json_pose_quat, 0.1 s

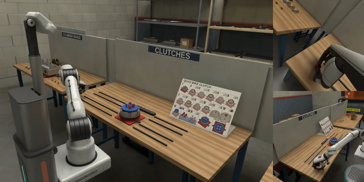R 416 723 14, -1 -1 -100, 95 32 -1, 3, tips 25 48 154, 26 84 157, 9 62 92, -14 58 82, -31 58 74. Base. Camera -380 -932 755, 62 69 -36, 75 -66 2
{"arm": {"position": [0.416, 0.723, 0.014], "rotation": [0.000, 0.583, 0.813, -0.005], "gripper": 0.003, "thumb": [0.025, 0.048, 0.154], "index": [0.026, 0.084, 0.157], "middle": [0.009, 0.062, 0.092], "ring": [-0.014, 0.058, 0.082], "little": [-0.031, 0.058, 0.074]}, "base": [0.000, 0.000, 0.000]}

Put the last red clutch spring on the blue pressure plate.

{"arm": {"position": [0.420, 0.703, 0.038], "rotation": [0.000, 0.576, 0.818, -0.006], "gripper": 0.000, "thumb": [0.026, 0.057, 0.151], "index": [0.027, 0.074, 0.152], "middle": [0.009, 0.063, 0.090], "ring": [-0.015, 0.059, 0.080], "little": [-0.030, 0.059, 0.073]}}
